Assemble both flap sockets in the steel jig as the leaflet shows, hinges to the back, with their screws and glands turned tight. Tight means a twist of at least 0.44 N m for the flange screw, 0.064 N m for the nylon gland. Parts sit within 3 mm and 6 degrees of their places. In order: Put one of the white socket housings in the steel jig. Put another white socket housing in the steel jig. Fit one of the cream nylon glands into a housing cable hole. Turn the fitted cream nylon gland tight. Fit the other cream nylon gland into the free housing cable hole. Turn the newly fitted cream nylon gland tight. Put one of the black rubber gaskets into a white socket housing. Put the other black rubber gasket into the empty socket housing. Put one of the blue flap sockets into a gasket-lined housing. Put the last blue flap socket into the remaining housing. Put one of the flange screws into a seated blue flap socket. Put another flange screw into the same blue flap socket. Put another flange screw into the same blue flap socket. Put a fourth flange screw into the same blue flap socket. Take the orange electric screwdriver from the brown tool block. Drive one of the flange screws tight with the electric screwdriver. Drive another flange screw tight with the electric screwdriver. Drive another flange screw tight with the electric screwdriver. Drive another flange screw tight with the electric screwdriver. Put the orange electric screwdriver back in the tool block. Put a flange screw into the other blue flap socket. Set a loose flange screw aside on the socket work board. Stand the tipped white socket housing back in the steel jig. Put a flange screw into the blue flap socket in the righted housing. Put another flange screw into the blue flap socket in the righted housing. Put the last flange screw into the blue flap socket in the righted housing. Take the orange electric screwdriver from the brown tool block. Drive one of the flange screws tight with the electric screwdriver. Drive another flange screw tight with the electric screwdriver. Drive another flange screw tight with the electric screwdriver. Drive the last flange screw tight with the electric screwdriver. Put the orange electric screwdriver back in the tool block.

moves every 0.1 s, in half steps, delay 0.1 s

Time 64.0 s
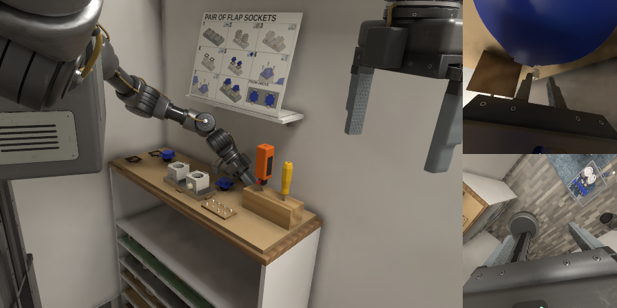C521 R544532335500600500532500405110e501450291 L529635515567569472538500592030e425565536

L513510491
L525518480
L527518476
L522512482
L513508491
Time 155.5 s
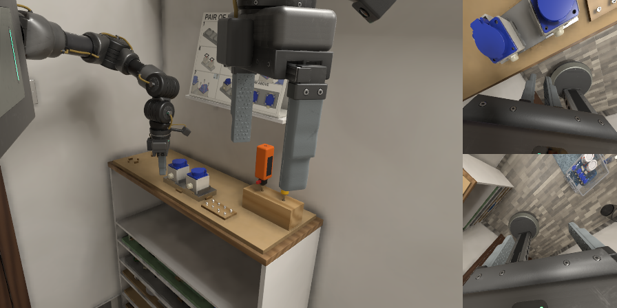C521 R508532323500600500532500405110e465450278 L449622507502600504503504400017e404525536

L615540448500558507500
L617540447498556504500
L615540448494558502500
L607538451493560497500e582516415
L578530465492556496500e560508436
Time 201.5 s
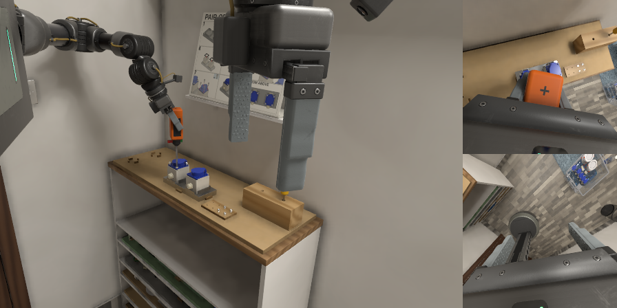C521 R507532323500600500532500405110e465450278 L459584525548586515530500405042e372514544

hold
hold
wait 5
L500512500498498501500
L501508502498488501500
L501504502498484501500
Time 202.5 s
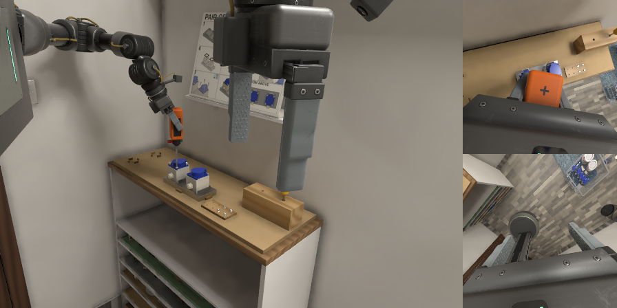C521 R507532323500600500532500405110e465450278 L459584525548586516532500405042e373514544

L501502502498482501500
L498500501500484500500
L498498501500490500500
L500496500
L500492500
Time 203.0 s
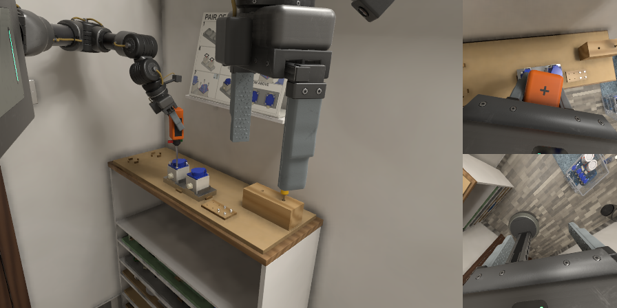C521 R508532323500600500532500405110e465450278 L459584526545586522544500410042e377514543

L499486498
L499480498
L499470498
L500464503500502500500
L502470528502508496500
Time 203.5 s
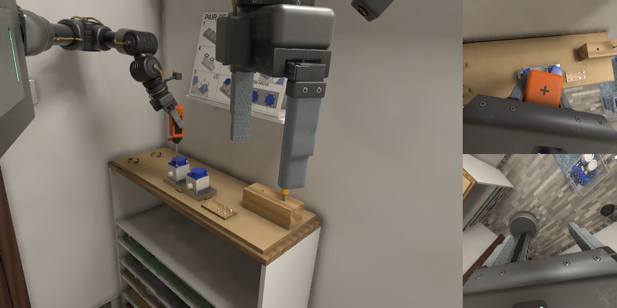C521 R508532323500600500532500405110e465450278 L459582526545587522544500410042e377513544

L503484557503516493500
L500502576500524497500
L494514575500528503500
L494514551500520503500
hold
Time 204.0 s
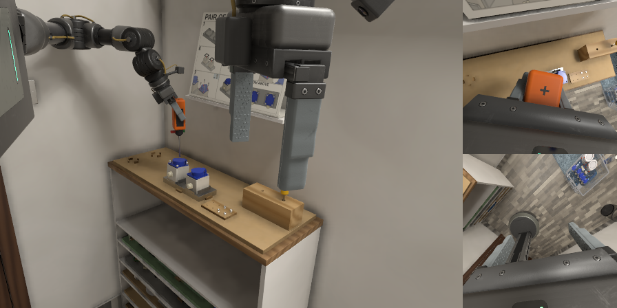C521 R507532323500600500532500405110e465450278 L459579538549586515531500405042e367513544

hold
hold
hold
hold
hold
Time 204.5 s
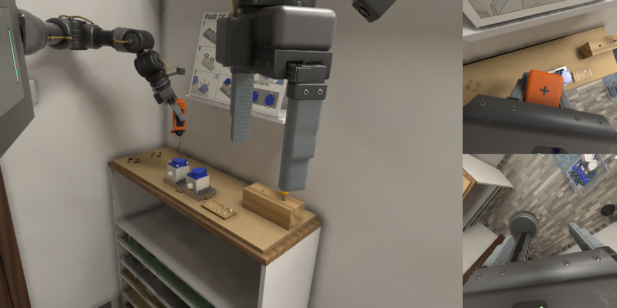C521 R508532323500600500532500405110e465450278 L459580540549586514527500404042e366513544

L500500503
hold
hold
hold
hold
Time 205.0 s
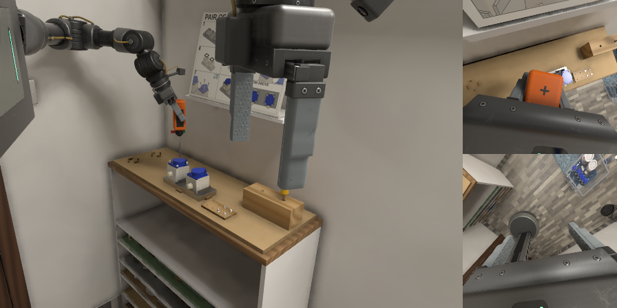C521 R508532323500600500532500405110e465450278 L459580541549586514527500404042e366513544

hold
L498500501
L499504498
L499508498500500503500
L499508498
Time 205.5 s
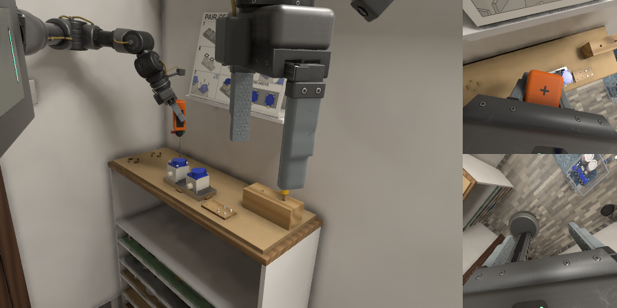C521 R508532323500600500532500405110e465450278 L459581541549586514527500404042e366513544

L500506500
L499504498
L499504498
L499498498
hold
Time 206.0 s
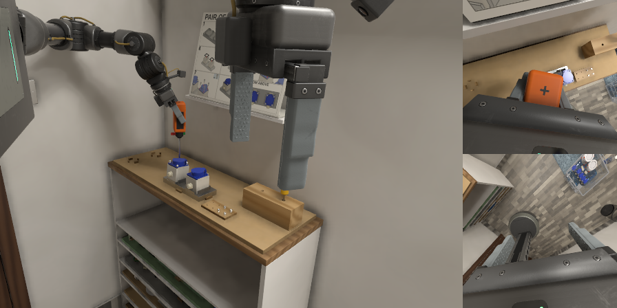C521 R508532323500600500532500405110e465450278 L459582541548587514527500404042e367513544

hold
hold
hold
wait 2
L497496500
L497494500
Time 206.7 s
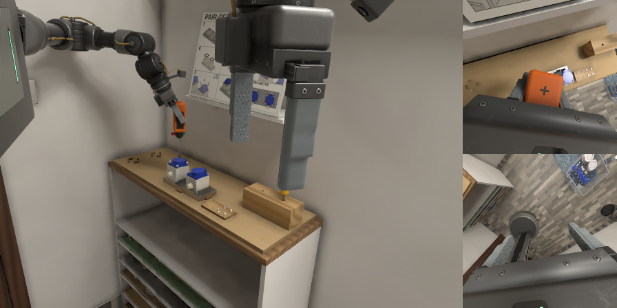C521 R508532323500600500532500405110e465450278 L459582541548587514527500404042e367513544

L499494498
L502496499
L502500499
L502502499
L499504498
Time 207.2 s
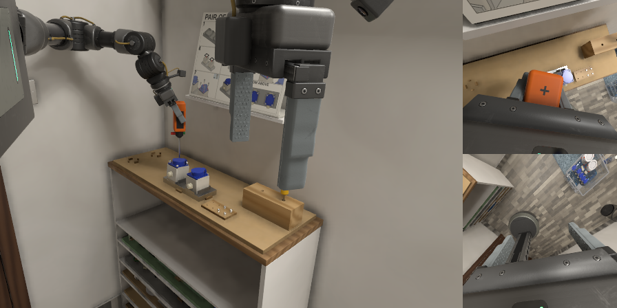C521 R508532323500600500532500405110e465450278 L459582541548587513527500404042e367513544

L499504498
L499506498
L499498498
hold
L500498500
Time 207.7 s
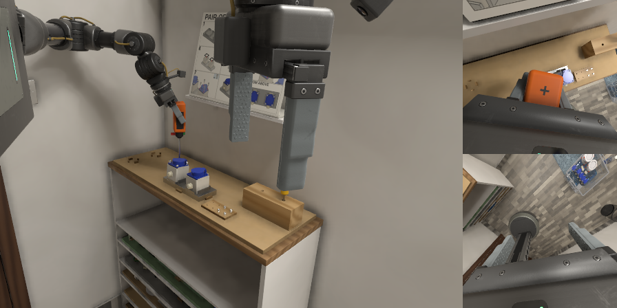C521 R507532323500600500532500405110e465450278 L459582541548587514527501404042e367514544

hold
hold
hold
hold
L499496498
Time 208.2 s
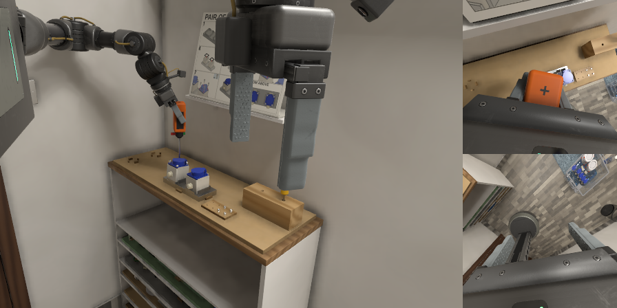C521 R508532323500600500532500405110e465450278 L459582541548587514527501404042e367514544

L499494498
hold
L502498499
L502502499
L500504500
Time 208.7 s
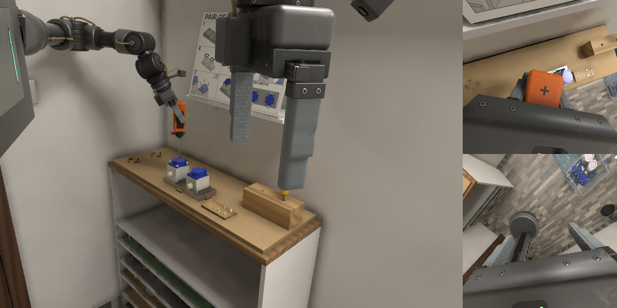C521 R508532323500600500532500405110e465450278 L459582541548587513527500404042e367513544

L499504498
L500498500500500500500
hold
L500498500
hold
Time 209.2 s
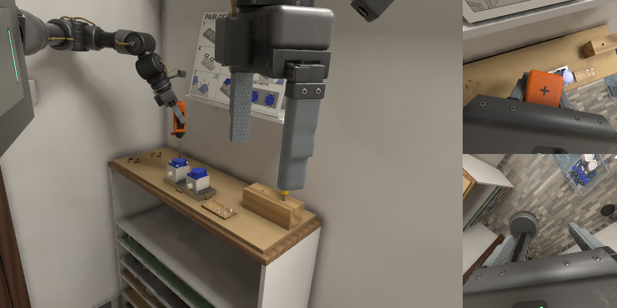C521 R508532323500600500532500405110e465450278 L459582541548587514527501404042e367514544

hold
hold
hold
L499496498499500498500
hold
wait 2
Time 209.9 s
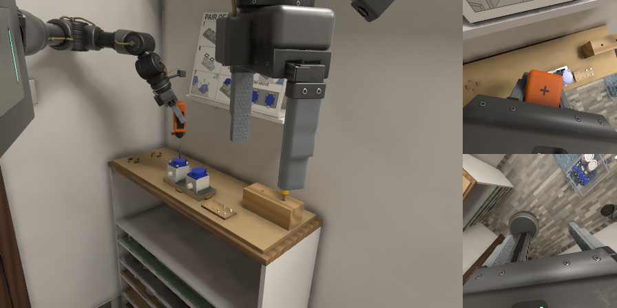C521 R508532323500600500532500405110e465450278 L459582541548587514527500404042e367514544

L502498499
L502500499
L502502499
L499504498
L499506498
L500498500500500500500
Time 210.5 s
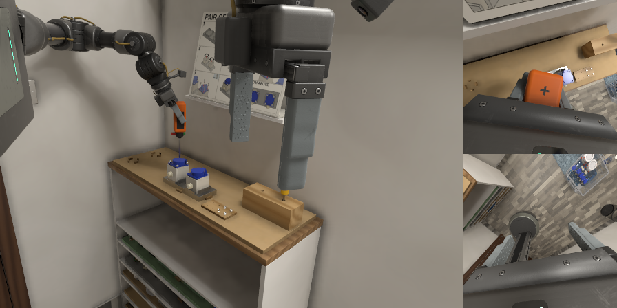C521 R508532323500600500532500405110e465450278 L459582541548587514527501404042e367514544

hold
hold
hold
hold
hold
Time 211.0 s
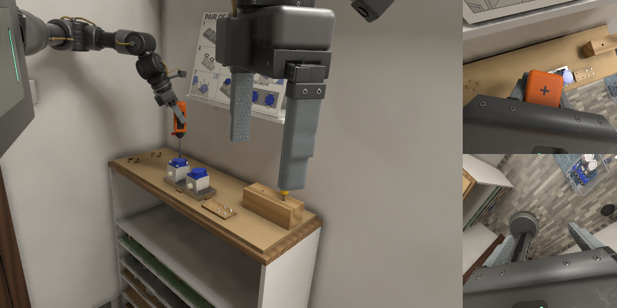C521 R508532323500600500532500405110e465450278 L459582541548587514527500404042e367514544

L499498498
L499496498499500498500
hold
L499496498
L496496498
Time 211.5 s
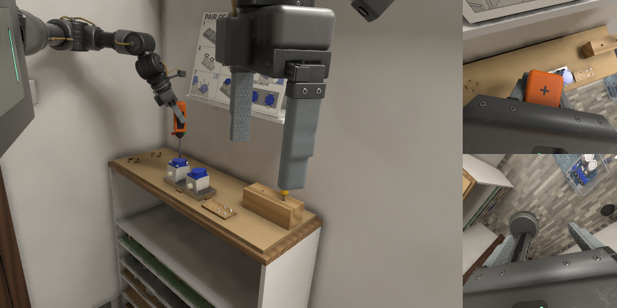C521 R508532323500600500532500405110e465450278 L459582541548587514527500404042e367514544

L495498496
L496502498
L499504498
L499506498
L499498498500500500500
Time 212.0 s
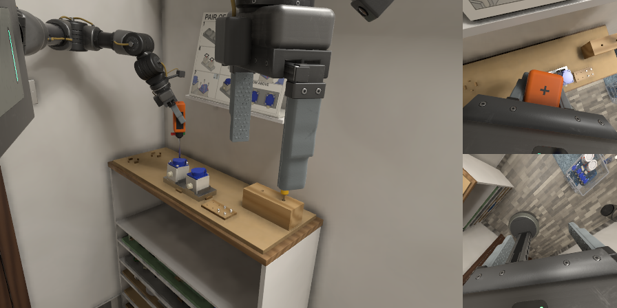C521 R508532323500600500532500405110e465450278 L459582541549586514527500404042e366514544

L499498498498500501500
hold
hold
hold
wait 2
L499496498
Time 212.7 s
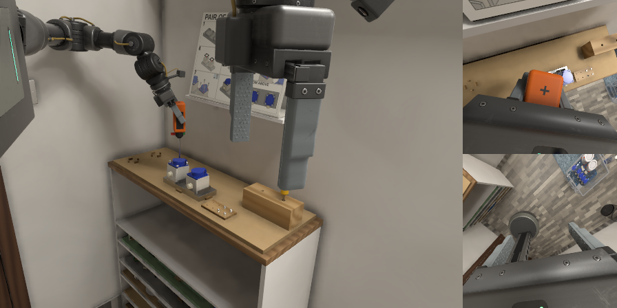C521 R508532323500600500532500405110e465450278 L459582541549586514527500404042e366514544

hold
L498496497
L496496498
L496498498
L497502500
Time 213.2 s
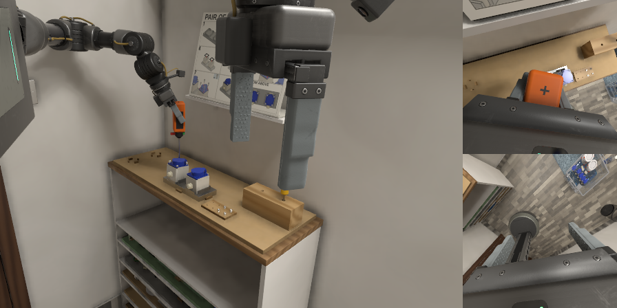C521 R508532323500600500532500405110e465450278 L459582541548586514527500404042e366514544

L499504498
L499504498
L500498500
L500498500
hold
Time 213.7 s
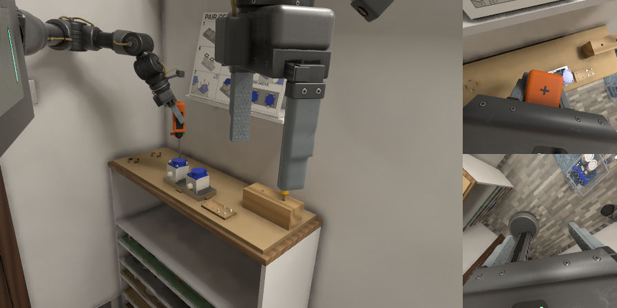C521 R508532323500600500532500405110e465450278 L459582541549586514527500404042e366514544

L499498498
hold
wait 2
L499496498
hold
hold
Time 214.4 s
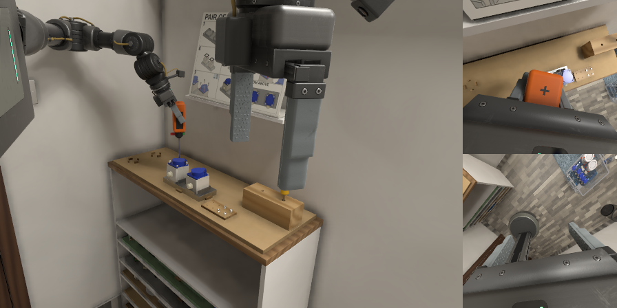C521 R508532323500600500532500405110e465450278 L459582541548586514527500404042e366514544

hold
L499498498
L499502498
L499504498
L499504498
L499498498
hold
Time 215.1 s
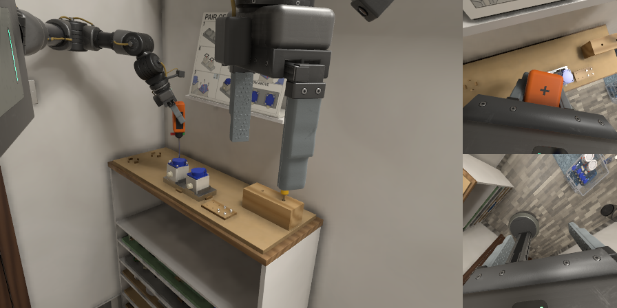C521 R508532323500600500532500405110e465450278 L459582541549586514527500404042e366514544

hold
hold
hold
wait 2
L499496498
L499494498
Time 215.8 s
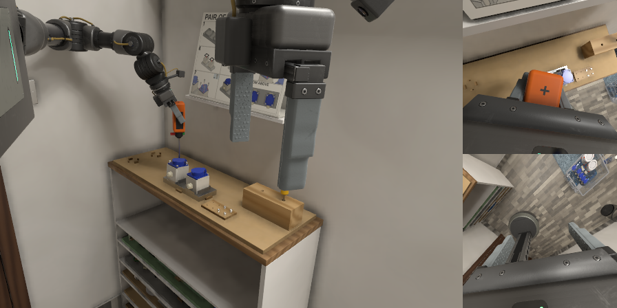C521 R508532323500600500532500405110e465450278 L459582541548586514527500404042e366514544

L502496499498500501500
L504498499
L504500499
L502502499
L499504498
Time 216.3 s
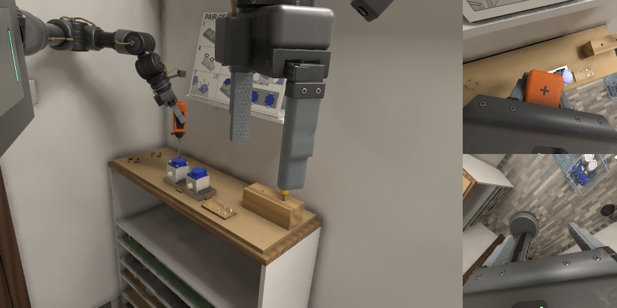C521 R508532323500600500532500405110e465450278 L459582541548587513527500404042e367514544

L499506498
L500498500
hold
hold
hold
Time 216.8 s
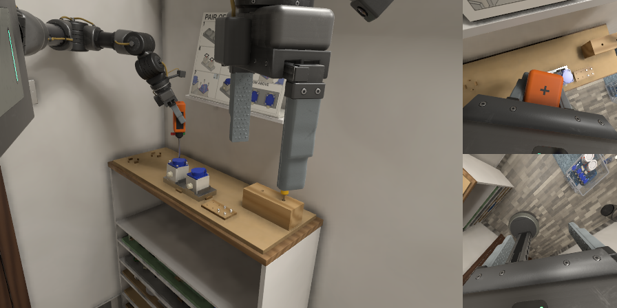C521 R508532323500600500532500405110e465450278 L459582541548587513527500404042e367514544

L500498497
hold
L500496497
hold
L502494499
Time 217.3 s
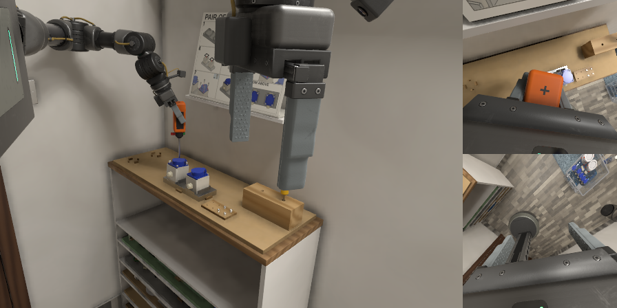C521 R508532323500600500532500405110e465450278 L459582541548587514527500404042e367514544

hold
L502496499
L499500498
L499504498
hold
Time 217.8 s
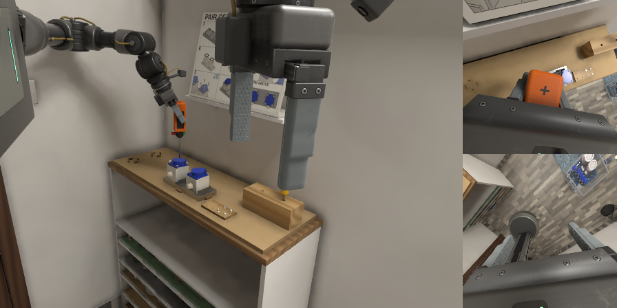C521 R508532323500600500532500405110e465450278 L459582541548587513527500404042e367514544

L502506499
L500498500
hold
hold
hold
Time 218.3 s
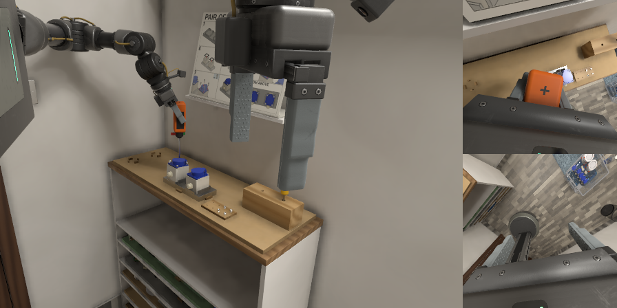C521 R508532323500600500532500405110e465450278 L459582541548587514527500404042e367514544

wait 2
L500496497
hold
L502494499
hold
L502498499
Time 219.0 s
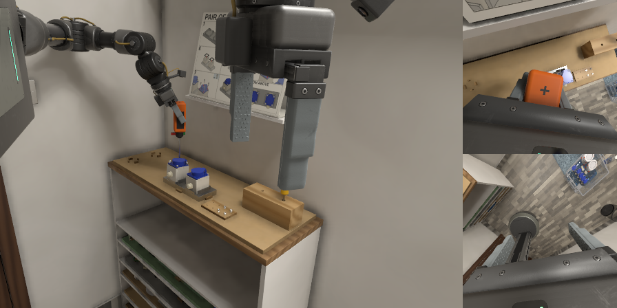C521 R508532323500600500532500405110e465450278 L459582541548587513527500404042e367514544

L500502500
L500504500
L500504500
L500498500
hold
hold
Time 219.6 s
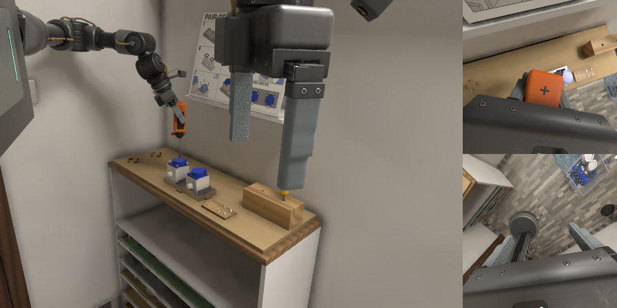C521 R507532323500600500532500405110e465450278 L459582541548587514527500404042e367514544

hold
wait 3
L500496497
L500494497
hold
hold
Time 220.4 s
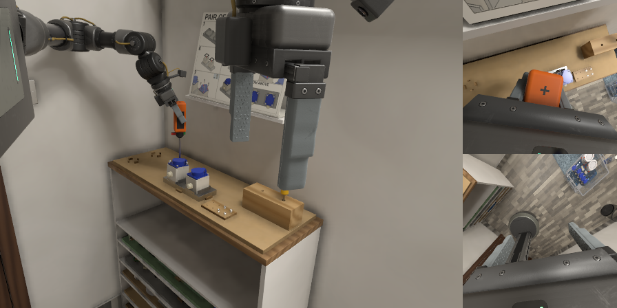C521 R508532323500600500532500405110e465450278 L460582541548587513527500404042e367514544

L500500500
L500502500
L500504500
L500504500
L502506499
L500498500
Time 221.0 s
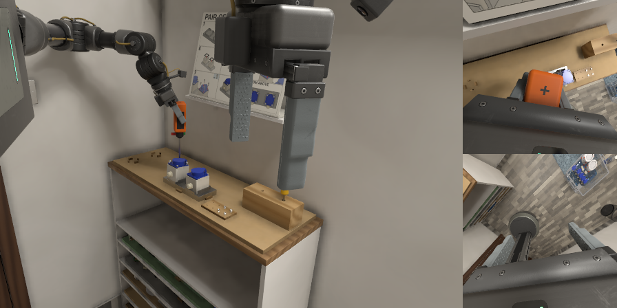C521 R507532323500600500532500405110e465450278 L459582541548587514527500404042e367514544

hold
hold
hold
hold
L500498497
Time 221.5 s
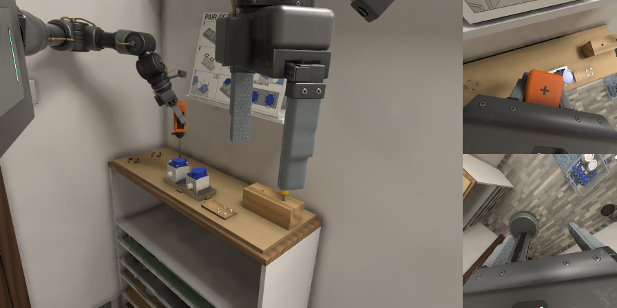C521 R508532323500600500532500405110e465450278 L459582541548587513527500404042e367514544

hold
L502496499
L500494497
L498496497
L495498496
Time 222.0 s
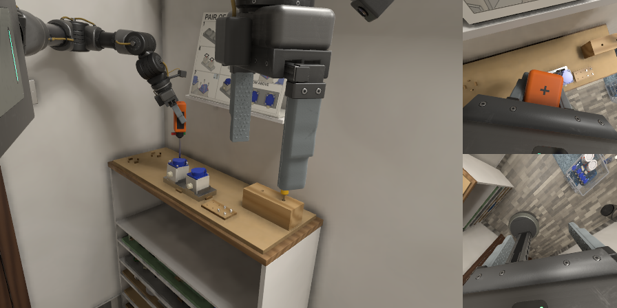C521 R508532323500600500532500405110e465450278 L460582541548587513527500404042e367514544

L496502498
L496504498
hold
L500498500500500500500
hold
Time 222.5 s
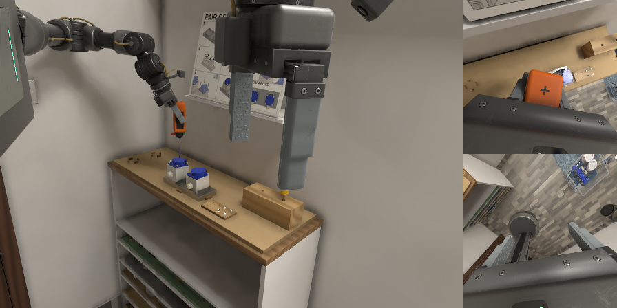C521 R507532323500600500532500405110e465450278 L459582540548586514527500404042e366514544

hold
L499498498
hold
hold
L500494500
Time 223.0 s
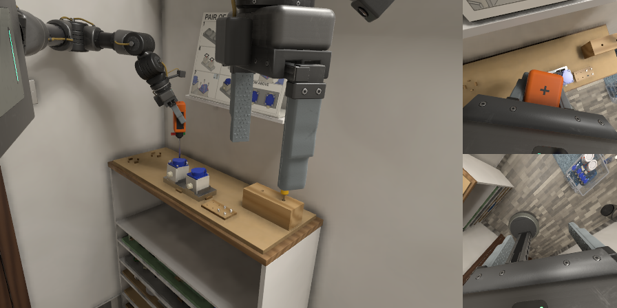C521 R508532323500600500532500405110e465450278 L459582541548586514527500404042e366514544

L500492503
L500488503498500501500
L498484501
L500476500
L497472495
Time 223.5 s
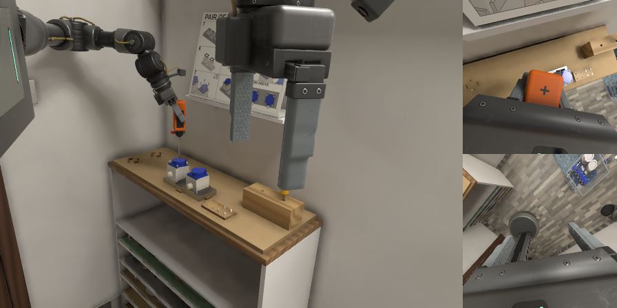C521 R508532323500600500532500405110e465450278 L459580541548587513527500404042e366513544

L482480471493500505500
L463496448487500509500
L450520430485500510500
L448542427489500508500
L459570436497502502500
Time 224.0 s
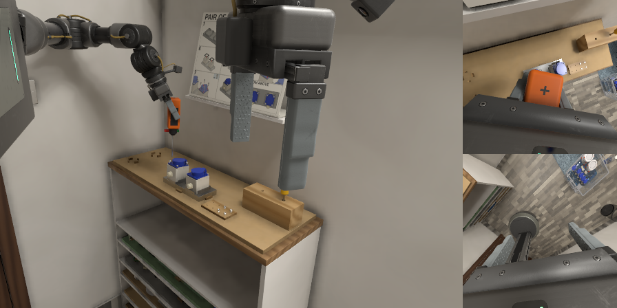C521 R508532323500600500532500405110e465450278 L452580531543590507527495404042e364513544

L476582456507502495500
L494576475513500491500
L505558487515500490500
L508530494
hold
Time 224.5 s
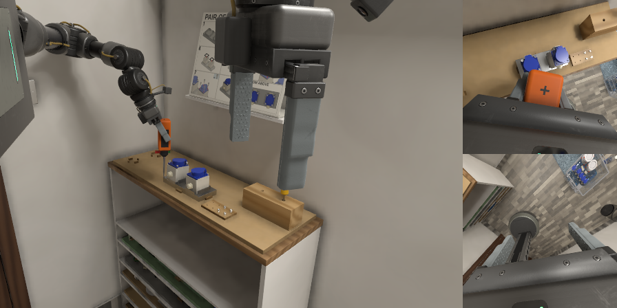C521 R508532323500600500532500405110e465450278 L449596523547588512527499404042e364518544

hold
hold
hold
hold
L499498498
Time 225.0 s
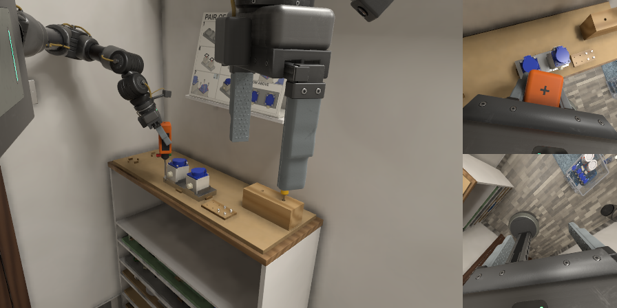C521 R508532323500600500532500405110e465450278 L449597523548587513527500404042e364519544

hold
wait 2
L503496500
L508498504
L511498505
L508498504
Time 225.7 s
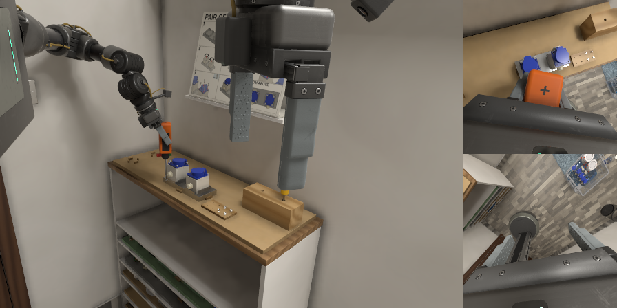C521 R508532323500600500532500405110e465450278 L450597523548587513527500404042e364519544

L505496504
L503496505
L503496505
L503498505
L502498503502500499500
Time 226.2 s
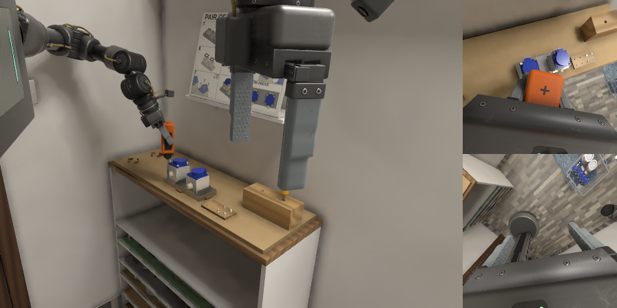C521 R508532323500600500532500405110e465450278 L451597524548587513527500404042e365519544

L502498503
hold
hold
hold
L502498503
hold
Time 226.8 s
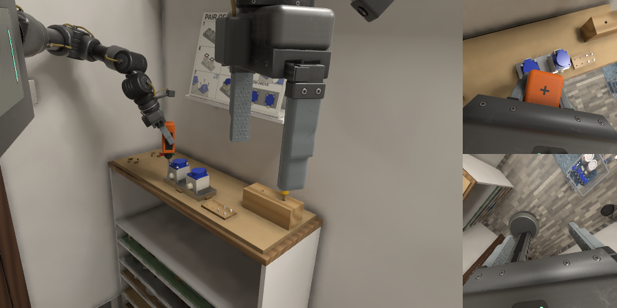C521 R508532323500600500532500405110e465450278 L452597525547587513527500404042e365519544

hold
hold
L498496497
L491492491
L485484489
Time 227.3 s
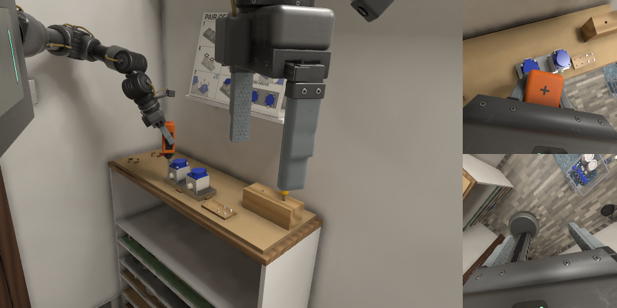C521 R508532323500600500532500405110e465450278 L451597525548587513527500404042e365519544

L482470488
L483446497
L489428508
L500420527
L510428542
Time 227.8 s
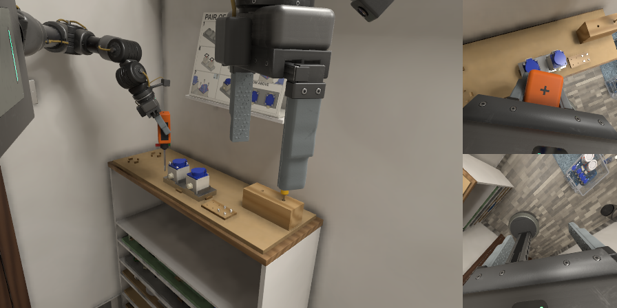C521 R508532323500600500532500405110e465450278 L448586525548587514527500404042e362516544

L529448558
L541472564e517490503
L544492559e524496503
L538504547e527496500
L524514527e517504500
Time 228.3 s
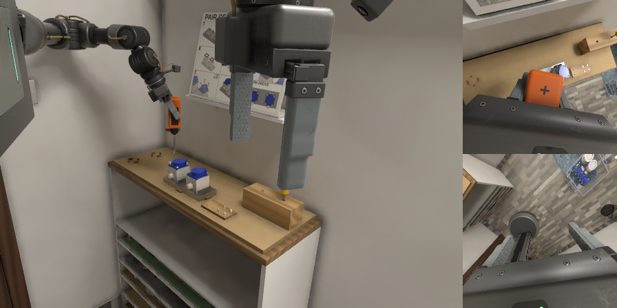C521 R508532323500600500532500405110e465450278 L456578538548587513526500404042e364513544

L515514514
hold
hold
L497498500
hold
hold
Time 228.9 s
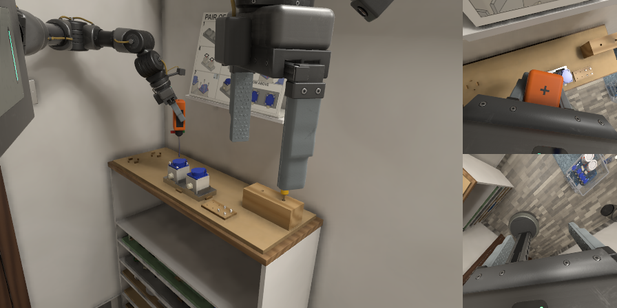C521 R508532323500600500532500405110e465450278 L459581541548587514527500404042e366514544

L500500500
L500504500
L503508500
L502508499
L500504500
L499502498
